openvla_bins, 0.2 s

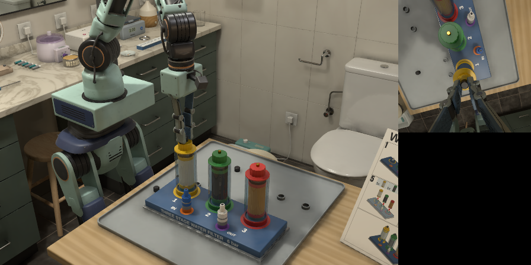R -38 2 1233, 3 89 46, -61 38 -69, 16. Base. Camera 794, -2 -88 -47

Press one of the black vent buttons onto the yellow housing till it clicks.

128 136 132 128 128 128 18 128 128 128
